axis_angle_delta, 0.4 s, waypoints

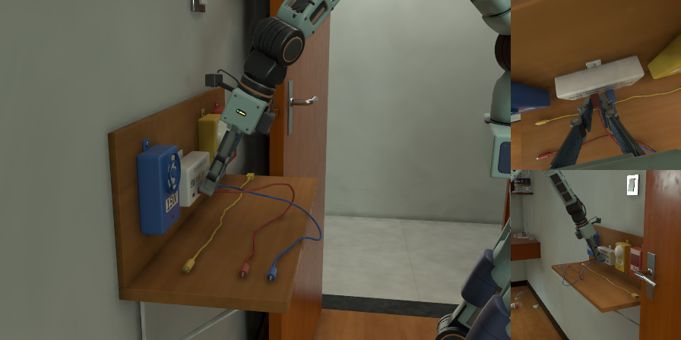R 585 299 94, 44 6 -90, 14 -99 1, 17. Camera 204 1205 368, 30 -92 -25, -95 -31 0

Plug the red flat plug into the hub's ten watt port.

position: -0.2 -0.1 0.1; rotation: -0.33 0.28 -0.90 0.4; gripper: 3.2
